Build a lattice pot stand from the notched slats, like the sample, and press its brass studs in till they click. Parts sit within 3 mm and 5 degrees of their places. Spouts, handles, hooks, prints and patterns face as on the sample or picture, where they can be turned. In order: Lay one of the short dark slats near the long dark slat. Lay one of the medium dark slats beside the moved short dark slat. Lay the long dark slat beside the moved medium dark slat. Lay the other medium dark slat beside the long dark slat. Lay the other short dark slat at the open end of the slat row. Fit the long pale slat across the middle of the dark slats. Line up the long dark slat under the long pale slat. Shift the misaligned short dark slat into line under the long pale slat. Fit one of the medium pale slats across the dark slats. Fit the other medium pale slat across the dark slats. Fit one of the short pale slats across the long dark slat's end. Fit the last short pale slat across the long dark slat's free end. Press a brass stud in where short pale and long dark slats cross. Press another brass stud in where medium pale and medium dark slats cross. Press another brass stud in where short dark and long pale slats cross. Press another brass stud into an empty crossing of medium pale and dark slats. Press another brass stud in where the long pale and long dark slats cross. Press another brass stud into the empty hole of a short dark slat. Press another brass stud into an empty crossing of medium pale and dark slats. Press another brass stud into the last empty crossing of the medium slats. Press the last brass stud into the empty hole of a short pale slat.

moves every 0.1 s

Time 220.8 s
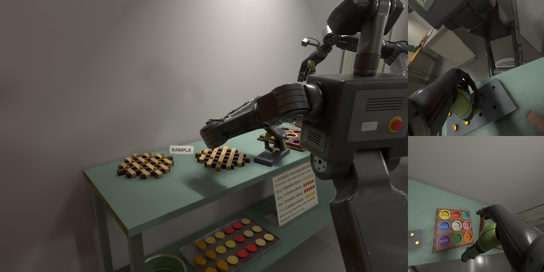C519 R621540568500600500478500597096t515488623i521606624m504606625r487607622l472604602e702509538 L580610523500600500421500562002t518466606i519442608m507456567r491460560l479461554e512578491

L474479506500491499500m500500497r500499497l500499498
L462482509500487499500
L454486511500483499500m500500497l500499499
L450491512499482499500m500499498r499499499l500499499
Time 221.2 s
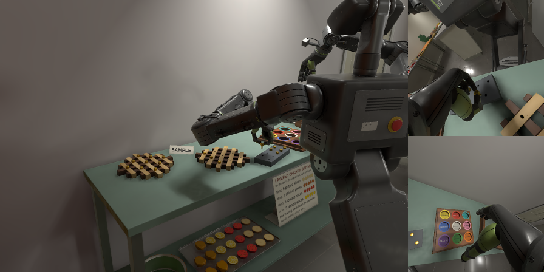C519 R621540568500600500478500597096t515488623i521606624m504606625r487607622l472604602e702509538 L567603527501600500413501549002t518466606i519442608m507456565r491459557l479460552e503573483

L449494512499482499500
L449497512500482499500
L450499512501482499500r500498499l500499500
L450502512501482500500e489489482
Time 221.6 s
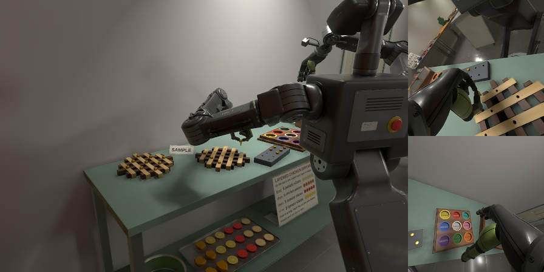C519 R621540567500600500478500597096t515488623i521606624m504606625r487607622l472604602e702509538 L542602533504600500402504520003t518466606i519442608m507455563r490458556l478459551e496568472

L451504512500482500500e492490486
L455506512500484499500
L460509510501485499500
L471512507501489500500
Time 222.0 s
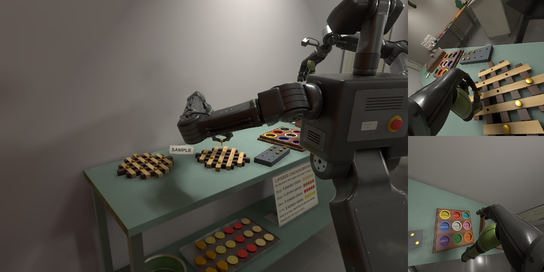C519 R621540568500600500478500597096t515488623i521606624m504606625r487607622l472604602e702509538 L522605539506600501400506494003t518466606i519442608m507455563r490457556l478458551e493565467

L482511504500493501500
L492507502500497501500
hold
hold
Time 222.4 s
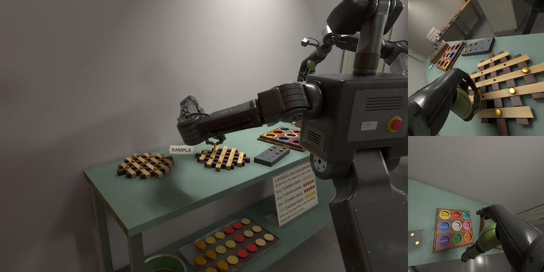C519 R621540567500600500478500597096t515488623i521606624m504606625r487607622l472604602e702509538 L516609540505600501401505488003t518466606i519442608m507455563r490457556l478458551e494566467

hold
hold
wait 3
L502498500
hold
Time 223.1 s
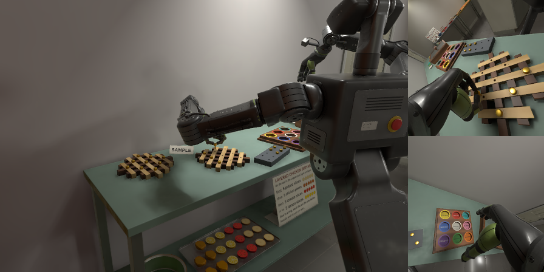C519 R621540567500600500478500597096t515488623i521606624m504606625r487607622l472604602e702509538 L516609540505600502401505488003t518466606i519442608m507455563r490457556l478458551e494566467

hold
hold
L500503499t501487493i503514491
L500506499t502482490i504518487
L500508499
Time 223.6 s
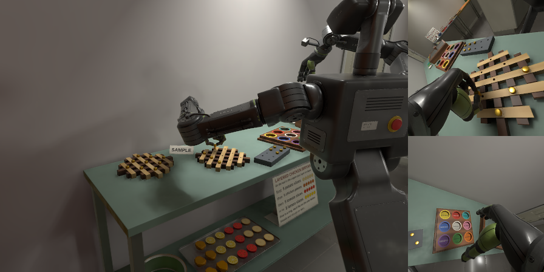C519 R621540567500600500478500597096t515488623i521606624m504606625r487607622l472604602e702509538 L516610540505600502401505488003t518466606i518442608m507455563r490457556l478458551e494566467

L500508500t502481489i504519487
L501506500
L502503499
hold
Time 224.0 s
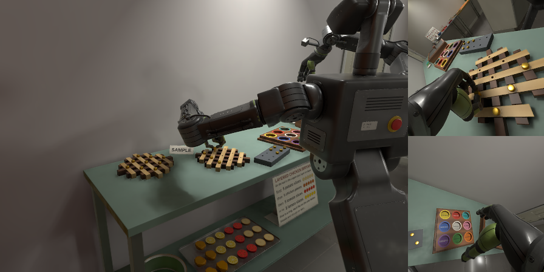C519 R621540567500600500478500597096t515488623i521606624m504606625r487607622l472604602e702509538 L516613541505600502401505488002t518466606i519442608m507455563r490457556l478458551e494567467

hold
hold
L501503499
L501507499
L501510499
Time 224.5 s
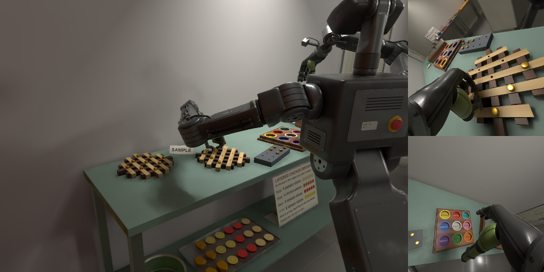C519 R621540567500600500478500597096t515488623i521606624m504606625r487607622l472604602e702509538 L516615540505600502401505488002t518466606i519442608m507455563r490457556l478458551e494568467

L500511499
L500512499
L500514499
L500513499
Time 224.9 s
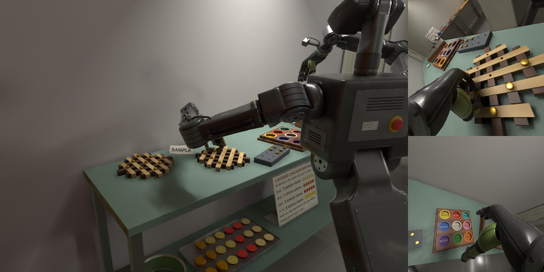C519 R621539567500600500478500597096t515488623i521606624m504606625r487607622l472604602e702509538 L516617541505600502401505488002t518466605i519442608m507455563r490457556l478458551e495569467

L500514499
L500514499
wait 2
L500508498t501490496i502511495
L500502498t500500501i500501500
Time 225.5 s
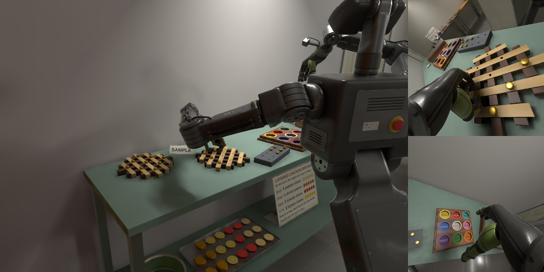C519 R621539567500600500478500597096t515488623i521606624m504606625r487607622l472604602e702509538 L516617541505600503401505488003t518466605i519441607m507455563r490457556l478458551e495569467

L501500498t500502500i500498500
L501499498t499505500i499496500
L501497498t499507500i498492500m500501503r500501502l500501501
L501495498t499506501i498493500m500500506r500500504l500500503
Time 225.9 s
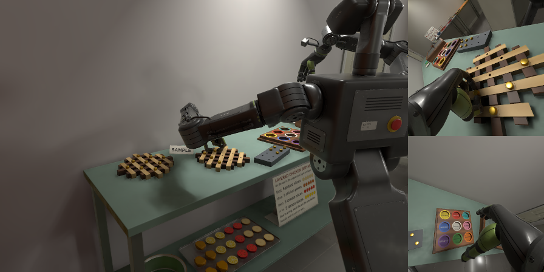C519 R620540568500600500478500597096t515488623i521606624m504606625r487607622l472604602e702509538 L516617541505600501401505488010t517471605i519437608m507456564r490457556l478458551e495569467

L501494499t500502501i499496500m500500506r500501505l501502505
L501491500m500500506r500501503l500501503
L502487500m500501505r500503504l501502503
L504484499l501501503
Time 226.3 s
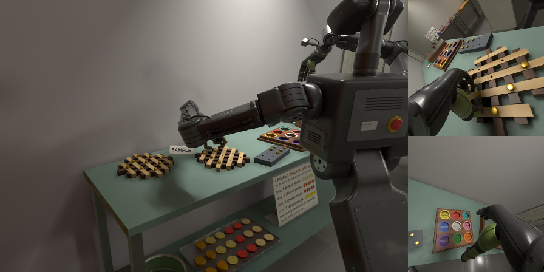C519 R621539568500600500478500597096t515488623i521606624m504606625r487607622l472604602e702509538 L516614541505600502401505488013t517473606i517433608m507456572r490459562l478460556e494568467

L514481499500501500500m500500502r500501503
L526479500500502501500r500500502l500500502e499495505
L539482500500503501500e501498508
L548487500500503501500r500500501l500500501e504503510
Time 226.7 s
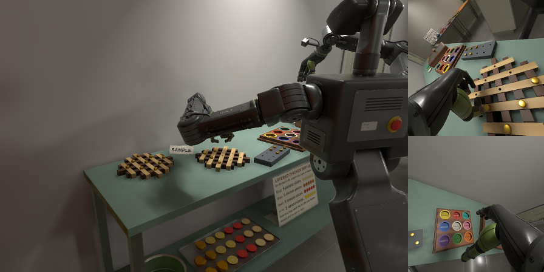C519 R621540567500600500478500597096t515488623i521606624m504606625r487607622l472604602e702509538 L526606541504600502400504491013t517473606i518433608m507456574r490460565l479461559e494566468

L552493500499504501500e507506514
L552495500499504501500e509507517
L552497500500504501500e511508520
L552499500500504501500
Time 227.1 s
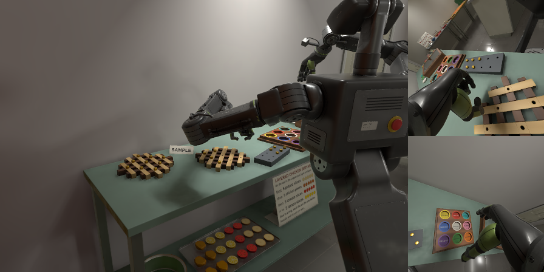C519 R621540568500600500478500597096t515488623i521606624m504606625r487607622l472604602e702509538 L548604541502600501400502497013t517473606i518433608m507456574r490460566l479461559e498569475

L552502500500504500500
L551504500500504500500
L548507500500504501500
L542509500500503501500
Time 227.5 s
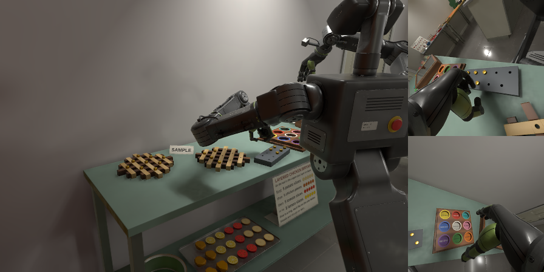C519 R621540568500600500478500597096t515488623i521606624m504606625r487607622l472604602e702509538 L570606541501600500400501503013t517473606i518433608m507456574r490460566l479461559e505574485

L531510500500502500500
L520511499500502500500
L509508499
L503503499
